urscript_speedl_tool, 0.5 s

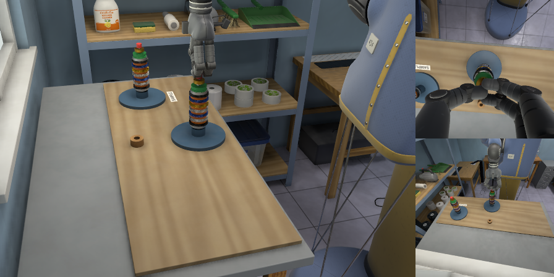R -13 447 1112, 0 100 0, 29 0 -96, 0, tips 0 -6 155, 15 4 157, -15 3 158. Base. Camera 668, 1 51 86, 100 -2 0

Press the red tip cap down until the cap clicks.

speedl(in_tool([0.003, 0.001, 0.032, 0.00, 0.00, 0.00]), a=5)
rq_move(255)
set_thumb([0.000, 0.009, -0.006])
set_index([0.000, -0.009, -0.005])
set_middle([0.000, -0.007, -0.008])
set_base([0.000, 0.000, 0.000])
